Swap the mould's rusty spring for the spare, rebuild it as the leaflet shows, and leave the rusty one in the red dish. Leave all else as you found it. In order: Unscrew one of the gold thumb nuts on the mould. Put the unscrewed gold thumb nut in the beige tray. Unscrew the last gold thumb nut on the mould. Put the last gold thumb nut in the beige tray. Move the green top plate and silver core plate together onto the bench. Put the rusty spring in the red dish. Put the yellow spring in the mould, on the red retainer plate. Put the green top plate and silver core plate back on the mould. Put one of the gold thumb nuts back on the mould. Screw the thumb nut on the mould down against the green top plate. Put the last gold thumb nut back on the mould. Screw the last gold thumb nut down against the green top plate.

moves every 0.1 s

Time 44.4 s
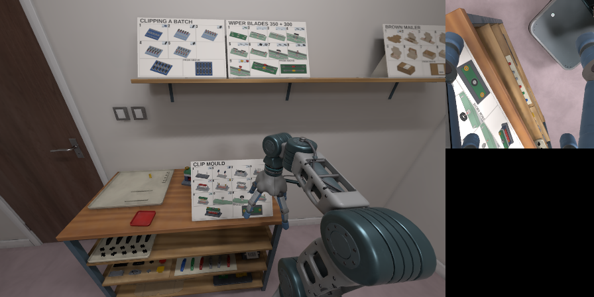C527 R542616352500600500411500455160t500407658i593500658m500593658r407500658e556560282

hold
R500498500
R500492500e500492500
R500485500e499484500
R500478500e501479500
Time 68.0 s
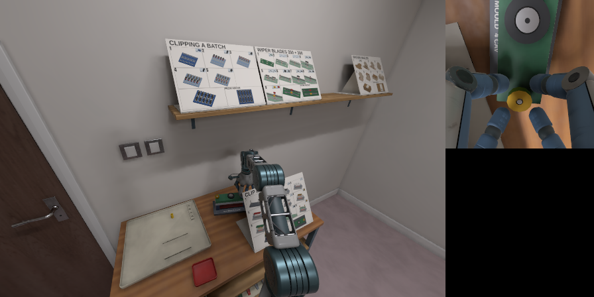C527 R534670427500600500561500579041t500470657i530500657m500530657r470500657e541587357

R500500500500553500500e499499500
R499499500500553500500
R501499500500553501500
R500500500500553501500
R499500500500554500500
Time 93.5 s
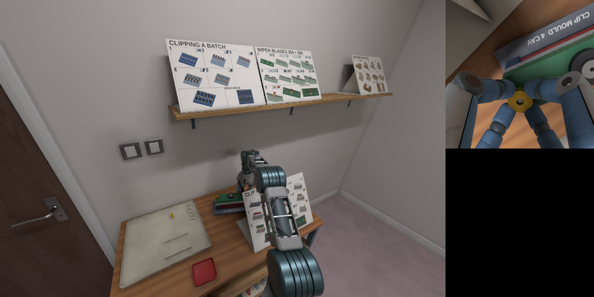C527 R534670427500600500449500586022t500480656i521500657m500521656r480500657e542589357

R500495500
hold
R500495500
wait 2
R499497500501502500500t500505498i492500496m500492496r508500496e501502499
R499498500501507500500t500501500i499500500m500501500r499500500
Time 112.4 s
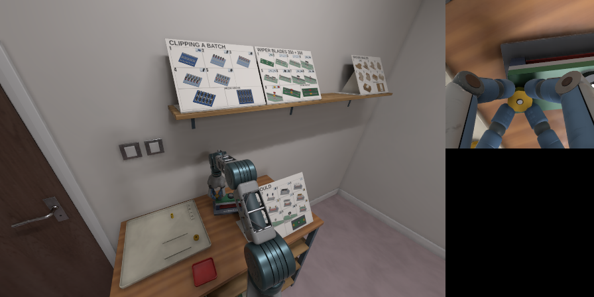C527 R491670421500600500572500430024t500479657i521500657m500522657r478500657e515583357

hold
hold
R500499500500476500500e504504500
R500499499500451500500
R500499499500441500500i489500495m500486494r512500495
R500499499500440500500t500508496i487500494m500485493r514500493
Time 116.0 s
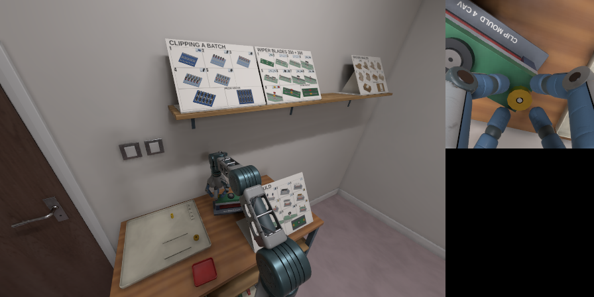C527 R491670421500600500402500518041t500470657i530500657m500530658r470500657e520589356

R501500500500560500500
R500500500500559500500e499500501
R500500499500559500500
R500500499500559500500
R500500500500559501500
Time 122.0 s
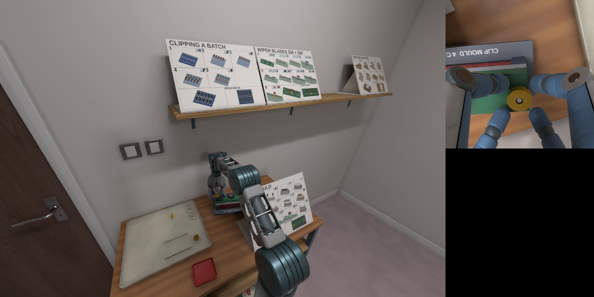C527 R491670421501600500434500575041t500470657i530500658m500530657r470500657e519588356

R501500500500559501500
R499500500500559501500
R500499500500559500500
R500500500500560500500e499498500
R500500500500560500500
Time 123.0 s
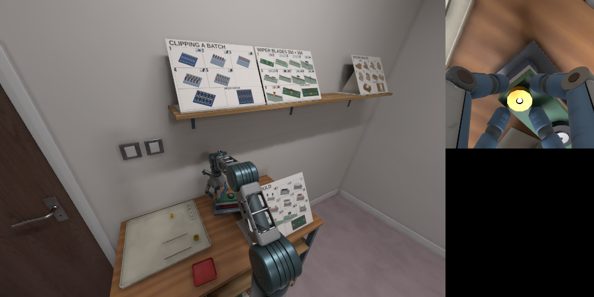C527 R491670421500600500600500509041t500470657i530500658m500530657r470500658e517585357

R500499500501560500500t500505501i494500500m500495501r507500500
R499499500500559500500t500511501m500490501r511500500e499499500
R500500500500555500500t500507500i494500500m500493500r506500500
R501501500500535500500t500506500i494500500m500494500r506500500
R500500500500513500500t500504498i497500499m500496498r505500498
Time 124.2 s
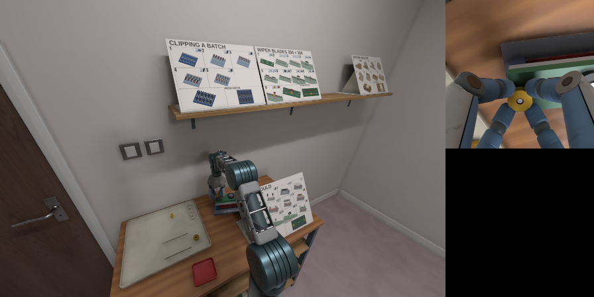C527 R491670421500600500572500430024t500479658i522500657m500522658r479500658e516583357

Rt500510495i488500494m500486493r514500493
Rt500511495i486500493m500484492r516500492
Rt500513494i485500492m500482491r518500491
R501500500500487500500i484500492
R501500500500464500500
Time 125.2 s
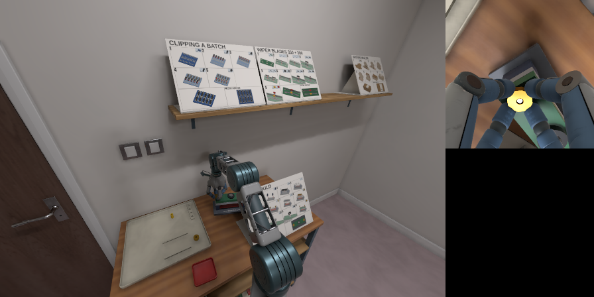C527 R491670421500600500589500545023t500479657i522500657m500521657r479500657e517585357

R501500500500440500500
R501500500500439500500e503505500
R501500500500440500500
R501500500500440500500
R500500500500440500500
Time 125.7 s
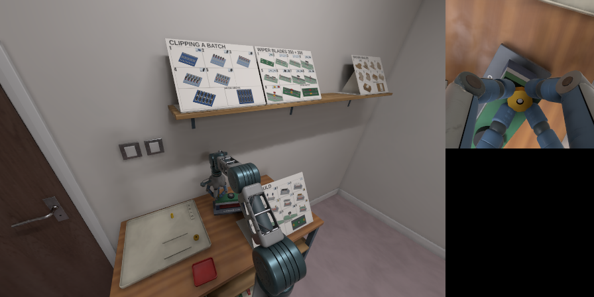C527 R491670421500600500499500600023t500479657i522500657m500521657r479500657e519586356

R500500500500440500500e503505500
R500500500500440499500
R500500500500440499500
R500500500500440500500
R500500500500440500500e503505499
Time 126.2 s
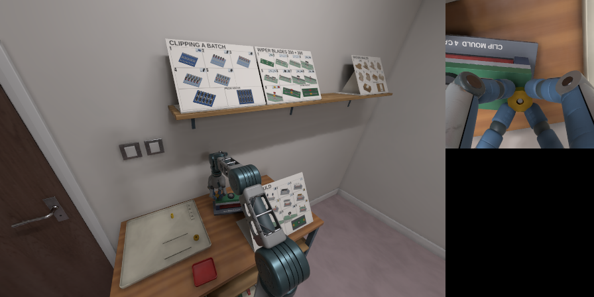C527 R491670421500600500410500543023t500479657i522500657m500521657r479500657e519588356

R500500500500440500500
R500500500500440500500
R500500500500440499500
R501499499500440499500e501504498
R501500499500440500500
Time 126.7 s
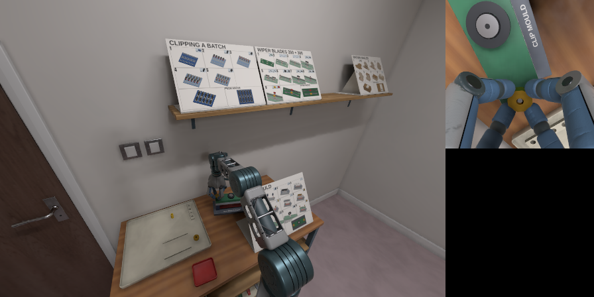C527 R491670421500600500421500438023t500479657i521500657m500521657r479500657e520590356

R501500499500440500500
R501500500500440500500r519499490
R501500500500455500500t500506498i492500497m500490496r510500496
Rt500499500i499500500m500499500r499500500
R501500500500511499500t500498500i502500500m500502500r498500500e499501499
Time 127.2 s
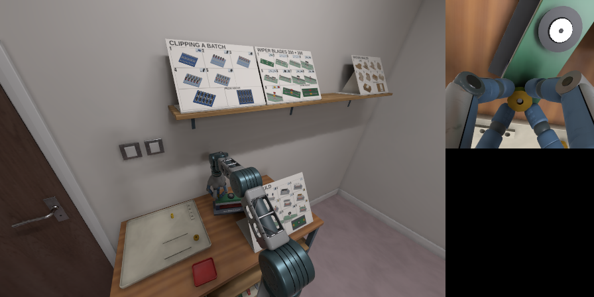C527 R491670421500600500483500401025t500478658i522500657m500522658r478500658e521591356

R501500500500539499500t500496500i504500500m500504500r496500500
R501500500500555500500t500493499i508500499m500507499r493500499
R500500500500559500500t500493499i507500500m500507499r493500499e500500500
R498500499500559500500t500496500i504500501r496500500
R499500500500559500500m500502500
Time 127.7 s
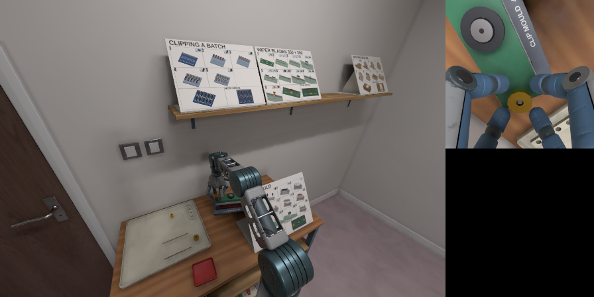C527 R491670421500600500411500454041t500470657i530500657m500530657r470500657e520590356

R499500500500559500500
R500500500500560500500
R500499500500559500500m500499500e500499500
R500500500500559500500
R500500500500559500500
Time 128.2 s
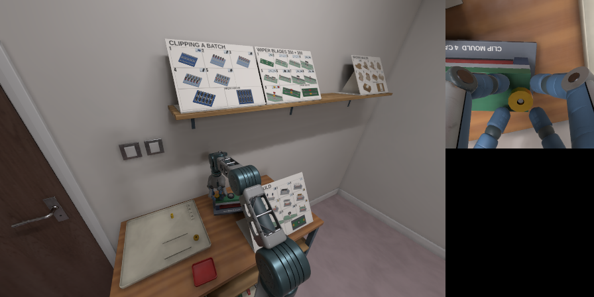C527 R491670421500600500426500567041t500470657i530500658m500530657r470500658e519589356

R500500500500560500500
R500500500500560500500
R501500500501559500500e500498499
R500500500501559500500
R500499500500559501500
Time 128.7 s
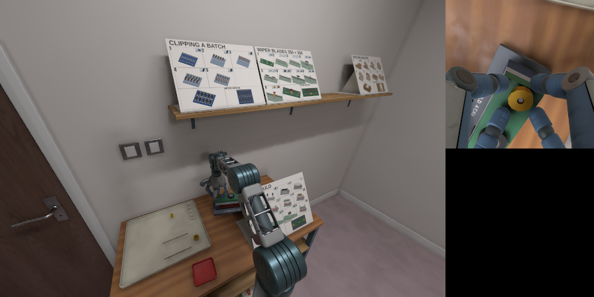C527 R491669421500600500526500596041t500470657i530500658m500530657r470500658e518587356

R499499500500559501500
R500500500500560500500
R500500500500560500500e499498500
R500500500500559500500
R501500500500559500500
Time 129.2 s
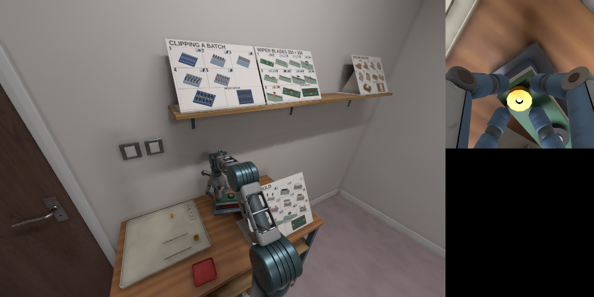C527 R491670421500600500598500520041t500470657i530500658m500530657r470500658e517585357

R500500500500559500500
R500500500501559500500t500511500i494500500m500490501r511500500e499498499
R500500500501560500500
R500500499500547500500t500505500i494500500m500495500r506500500
R500500500500523500500t500500499i494500499m500496499
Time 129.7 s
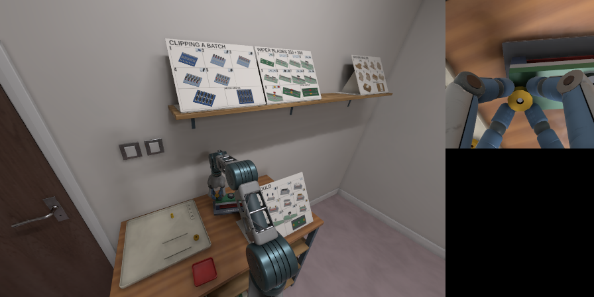C527 R491670421500600500572500431026t500477658i524500658m500523658r478500658e516583356

Rt500504498i496500498m500495498r505500498
R502499500500500500500t500509497i491500496m500488495r512500495
Rt500511496i489500494m500486493r515500493
R501499500500487500500i489500495m500486494
R501499500500463500500t500511495i487500494m500484492r516500492
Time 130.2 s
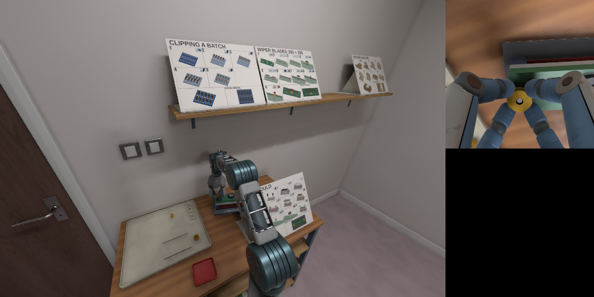C527 R491670421500600500576500435023t500479657i521500656m500520657r479500657e516583356

R501499500500446500500t500512494i486500493m500483491r517500491
R501499500500441500500t500513494i485500493m500482491r519500491e505506501
R501499500500440500500
R501499500500440500500
R501499500500440500500r518500491
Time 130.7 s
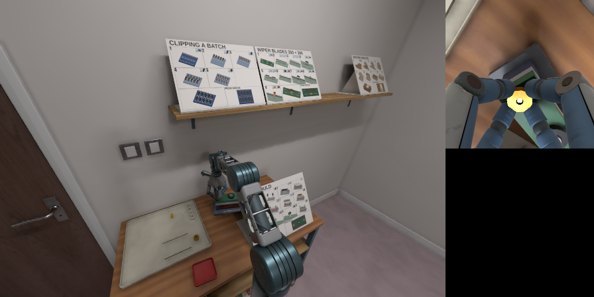C527 R491670421500600500594500533022t500479657i521500656m500520657r480500657e518585356

R501499500500440500500
R501499500500440500500
R500499500500440500500e503505500
R501499500500440500500
R501499500500441500500
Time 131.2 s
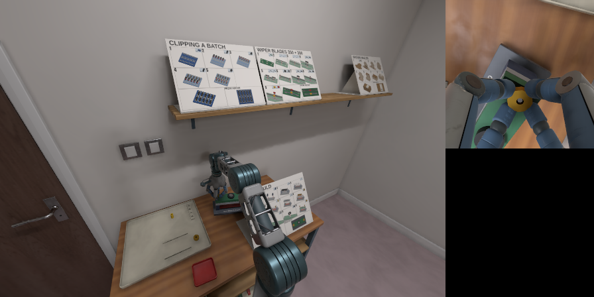C527 R491670421500600500501500600022t500479657i521500657m500520657r480500657e519587356

R500499500500441499500
R500499500500440499500e501506499
R500499500500440500500
R500499499500441500500
R500499500500441500500
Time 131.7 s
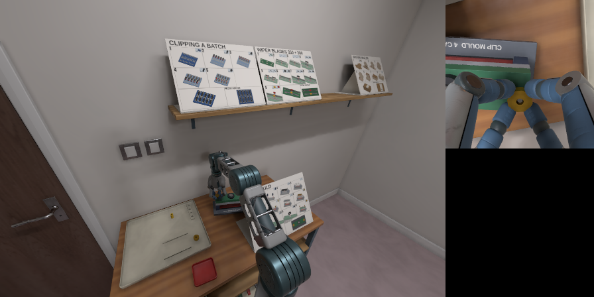C527 R491670421500600500411500546022t500479657i521500657m500520657r480500657e520589356

R500499500500440500500
R501499500500440500500e502504500
R501499499500441500500
R501499499500441500500
R500499500500440499500
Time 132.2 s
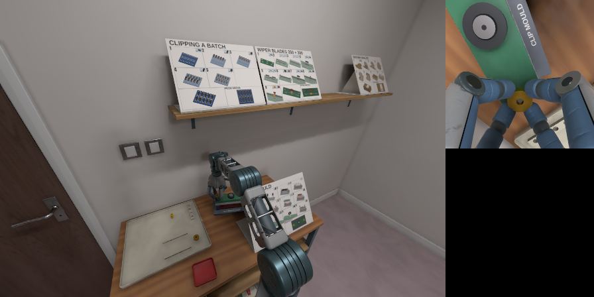C527 R491670421500600500419500441022t500479657i521500657m500521657r480500657e520590356

R501499500500440500500e502504499
R500499500500441500500
R500500500500441500500
R500500500500441500500e501503499
R500498500501454500500
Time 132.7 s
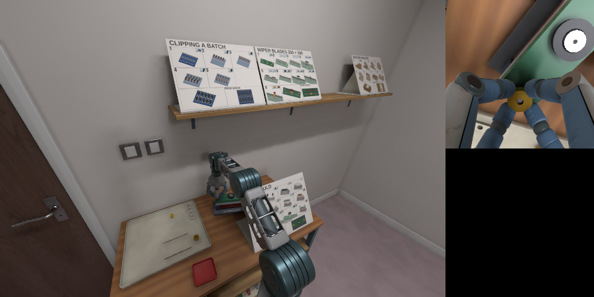C527 R491669421500600500514500401022t500479657i521500657m500520657r480500657e520592357

R501497500501477500500
R500497500500494500500
R500498500
hold
R500499500500500500500
hold
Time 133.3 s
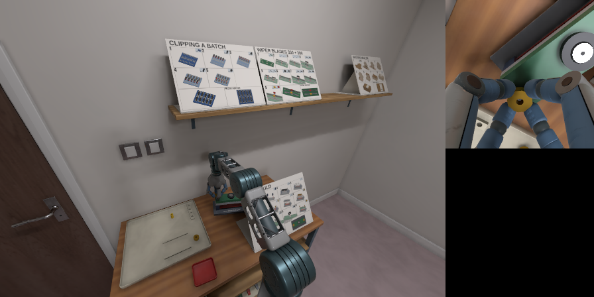C527 R491668421500600500525500403022t500479657i521500657m500520657r480500657e521592356

R500495500500501500500
R500487499500502500500
R496482497500505500500
R490484493500511500500
R480492486500519500500
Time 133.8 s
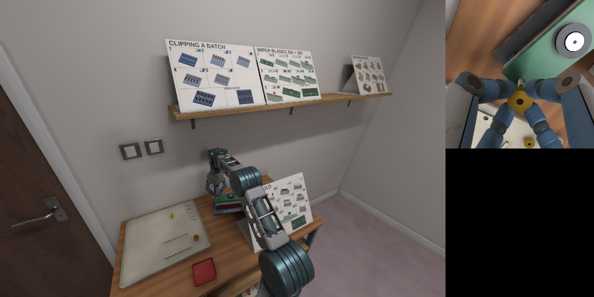C527 R489662420500600500517500401022t500479657i521500657m500520657r480500657e520589355

R469504479500529500500e487498491
R461513474500538500500i486500493m500481490r518500490
R459520472500545500500
R459521472500549500500
R459521472500551500500
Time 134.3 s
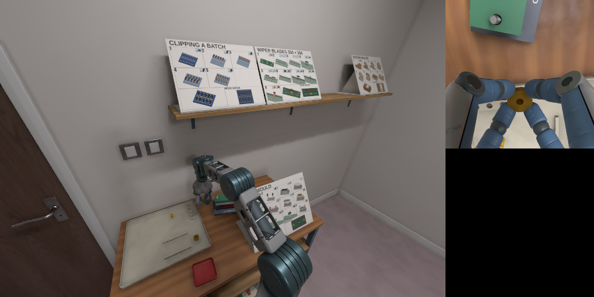C527 R469669406500600500448500415022t500479657i521500657m500520657r480500657e511588349

R459521472500551500500e477506492
R459522472500551500500e477509492
R460525473500548501500
R462529474500544501500
R471531480499536500500
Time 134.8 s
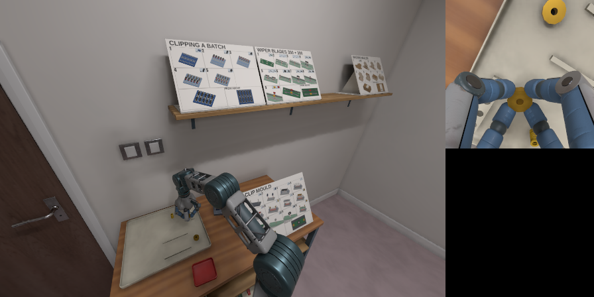C527 R450681393500600500402500480022t500479657i521500657m500520657r480500657e497592346

R483528488499525500500
R493523495500514501500
R499517499500506501500
R500510500t500507497i493500497m500490496r509500496
Rt500501500i499500500m500501500r501500500
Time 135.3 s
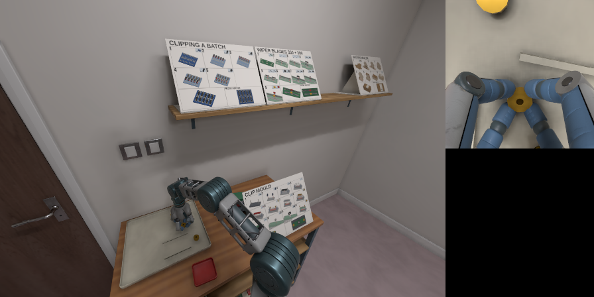C527 R443694388500600500401500513022t500479657i521500657m500520657r480500657e492597347

R500501500t500498500i502500500m500502500r498500500
Rt500496500i504500500m500504500r496500500
Rt500492500i508500500m500508500r491500500
Rt500491500i508500500m500510500r490500500
Rt500492500i504500500m500509500r490500500
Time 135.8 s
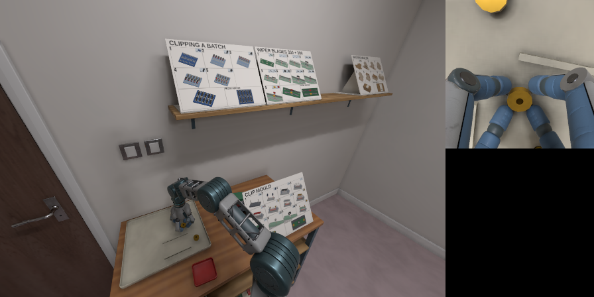C527 R443694388500600500401500513033t500474657i527500657m500526657r474500657e492597347

Rt500494500m500507500r493500500
hold
Rt500502500i495500499m500496499r504500499
Rt500509498i488500496m500487496r513500496
Rt500514496i483500493m500480493r520500493
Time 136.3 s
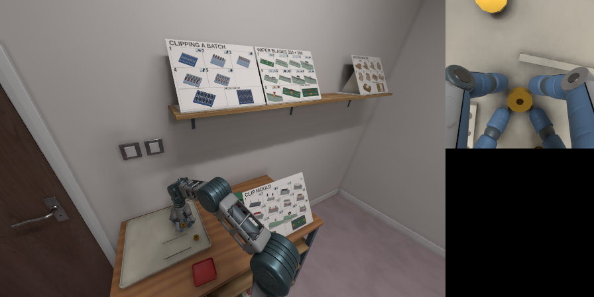C527 R443694388500600500401500513039t500470657i526500656m500528656r472500656e492597347

Rt500511496i486500494
Rt500495503i510500504m500508504r492500504
Rt500491504i512500505m500511505r490500505
R500499501t500491503i513500504m500512504r489500504
Ri505500501m500505501r495500501
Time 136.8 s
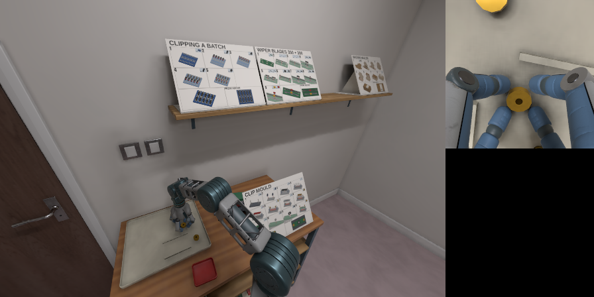C527 R443694389500600500401500513041t500470658i530500658m500530658r471500658e492597347

Ri502500500m500501500r497500501
Rt500501500m500499500
hold
R500499500i499500500m500499500
R500490500500502500500r499500500
R501477500500507500500t500495500i504500500m500505500r494500500
R503461500500522500500t500483500i517500500m500517500r484500500e511485493
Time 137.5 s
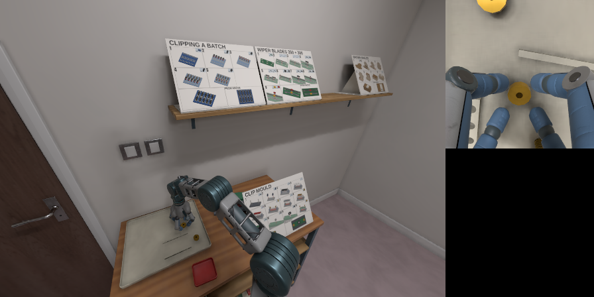C527 R443689389500600500402500518044t500468658i532500658m500531658r467500658e493594346

R507450501500537500500t500472500i528500500m500528500r473500500
R516448503500548500500t500473499i528500499m500528499r473500499
R525454504500553500500t500483499m500519499
R534467507499555500500
R541480508499555500500m500504500
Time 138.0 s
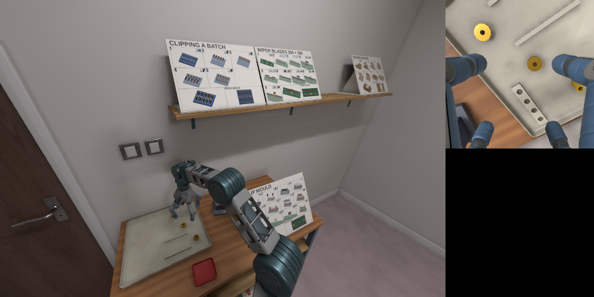C527 R453665391499600501449499586107t500437657i563500657m500563657r437500657e504582342

R544489511499555499500e528490497
R543493513499555499500e526494499
R541495516500555500500e523497502
R540496519500555500500
R539495522500555500500
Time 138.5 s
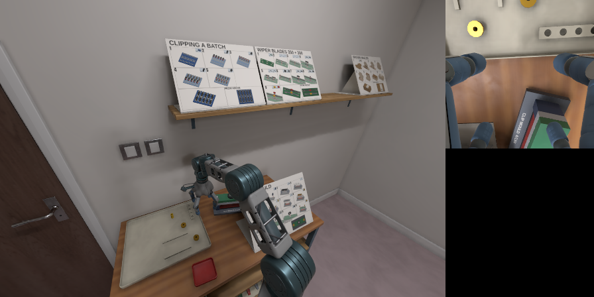C527 R474661397500600500538500592109t500436657i564500657m500564657r436500657e517578342

R538495524500555500500
R538495525500555500500
R539495527500555500500
R540495529500554500500e515507514
R541496531500553500500e515509516
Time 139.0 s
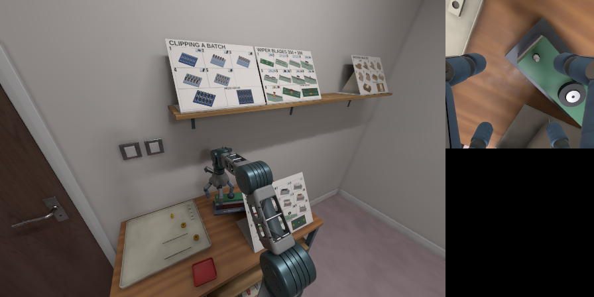C527 R497658412500600500600500505109t500436657i564500657m500564657r436500657e526579348

R540501530500548500500e513510518
R535507527500541500500e511511517
R523514518500530499500
R513516510501519499500
R504511503501509500500
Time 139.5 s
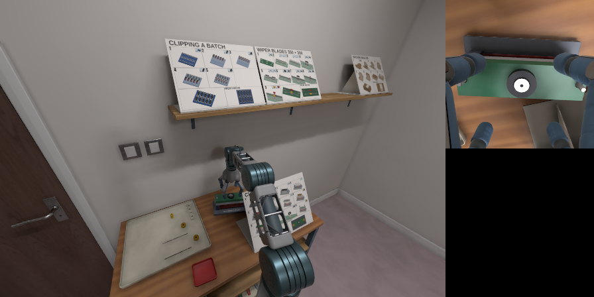C527 R512663424500600499581500442109t500436657i564500657m500564657r436500657e530584355

hold
hold
hold
hold
hold
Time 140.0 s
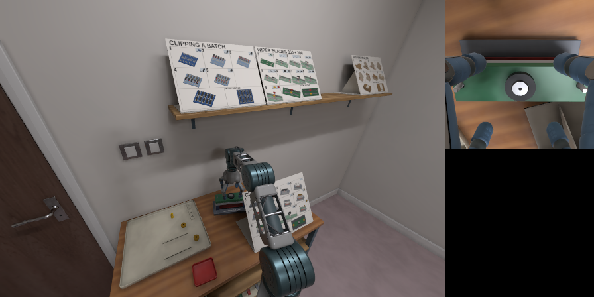C527 R512664424500600500580500440109t500436657i564500657m500564657r436500657e531584355

R500506500
R500513500
R500521501
R500525500
R500524500
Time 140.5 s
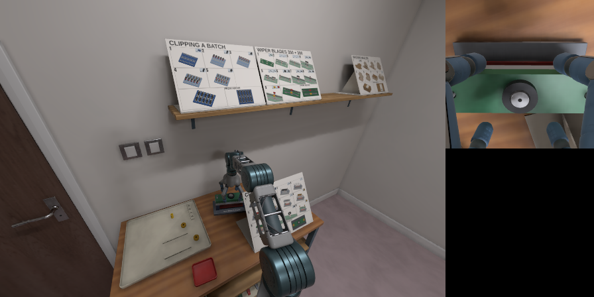C527 R512672424500600500580500440109t500436657i564500657m500564657r436500657e530587357

R500520500
R500516500
R500511500t500506500i493500500m500494500r506500500
R500505500t500512500i487500500m500488500r512500500
Rt500512500i487500500m500488500r512500500
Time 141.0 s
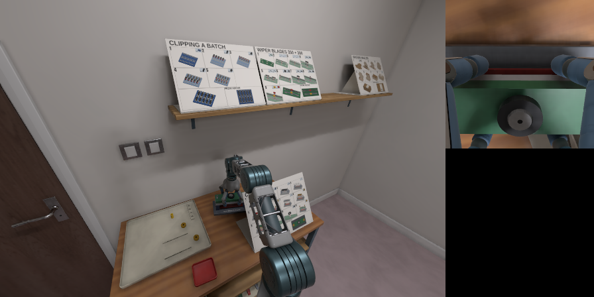C527 R512679424500600500580500440098t500442657i558500657m500559658r441500657e530589359

Rt500512500i488500500m500488500r512500500
R500500500t500501500i499500500m500499500r501500500
Rt500513497i480500495m500479495r521500495
Rt500527491i459500485m500458485r542500485
Rt500537486i446500474m500445474r555500474
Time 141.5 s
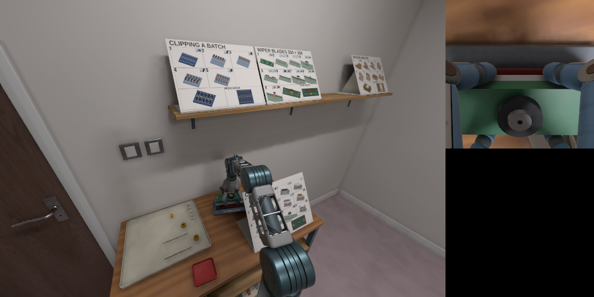C527 R512680424500600500580500440080t500452656i548500657m500550657r450500657e530589358

Rt500535487i448500475m500447475r553500475
hold
Ri450500476m500447475
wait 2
R500491500
R500484500
R500476500501500500500e502494495
R500472499
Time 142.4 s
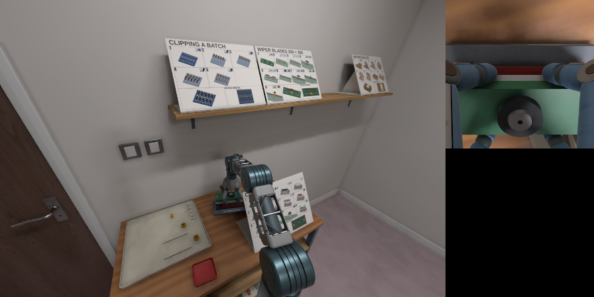C527 R512675424500600500580500440079t500452656i548500657m500550657r450500657e530588357

R500468499
R499469500500499500500
R499470500500496500500
R500470499500493500500
R498466497500488500500
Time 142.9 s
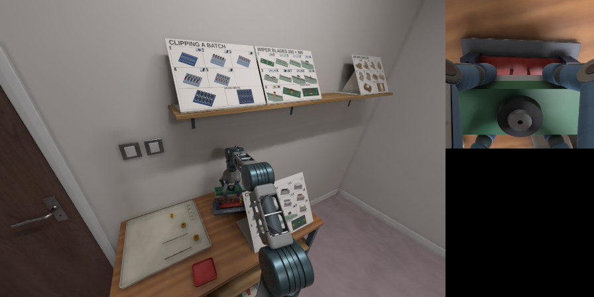C527 R512662424500600500583500444079t500452656i548500657m500550657r450500657e531584355

R496464494500484500500
R492470490500482500500
R489479486500482500500
R487493482500482500500
R487502481500482500500e501496488
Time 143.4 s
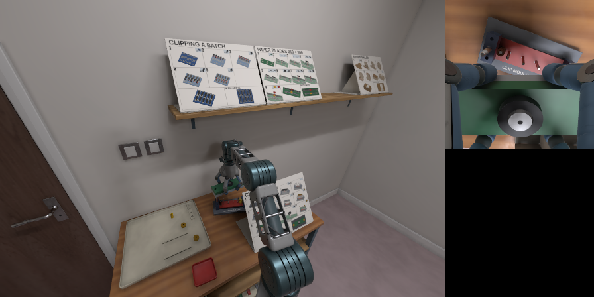C527 R508651418500600500596500474079t500452656i548500657m500550657r450500657e530578349

R489508481500482500500
R491509482500482500500
R492509481500482500500
R494509481500482500500
R496508480500482500500
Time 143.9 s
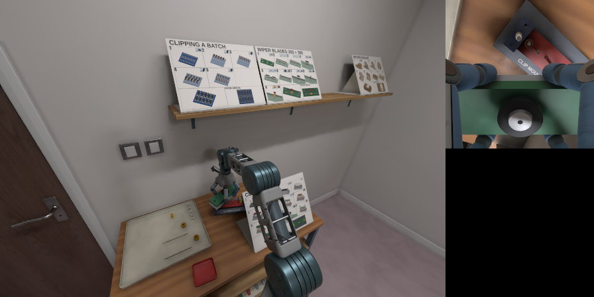C527 R503658409500600500600500504079t500452656i548500657m500550657r450500657e530577343

R497508481500483500500
R497507481499482500500
R498508481499482500500
R499507481500482500500
R499507480500482500500
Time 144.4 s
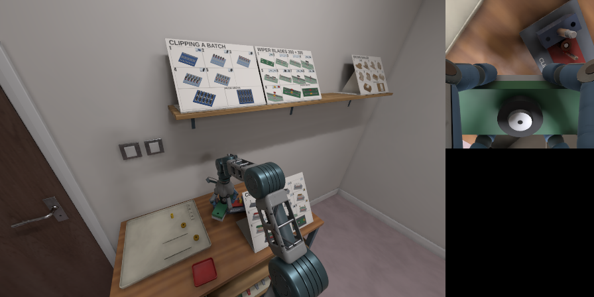C527 R502666399500600500591500541079t500452656i548500657m500550657r450500657e531575338

R499507480500482500500
R499508480500482500500
R500508480500483500500
R501509479499483500500
R501509479499482500500e504501490
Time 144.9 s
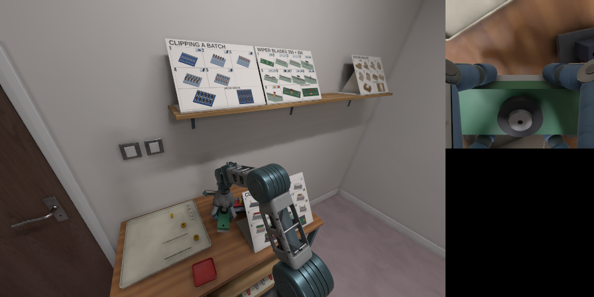C527 R501673388500600500573500569079t500452656i548500657m500550657r450500657e533573333

R500510478500482500500
R500511477500482500500
R500514478500482500500
R500518480500482500500
R500521482499483500500t500533488i449501475m499448475r553501475
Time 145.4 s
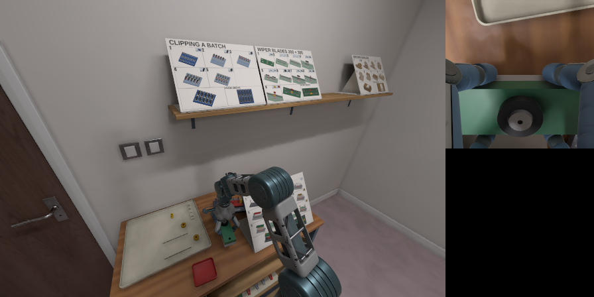C527 R501682377500600501545499589079t500452656i548500657m500550657r450500657e533573329

R500520488499487500500i449501475m499448475r553501475
R500517494500492500500i449501475m499448475r552501475
R501512498i449501475m499448475r552501475
R501508499i449501475m499448475r552501475
R500506500i449501475m499448475r552501475
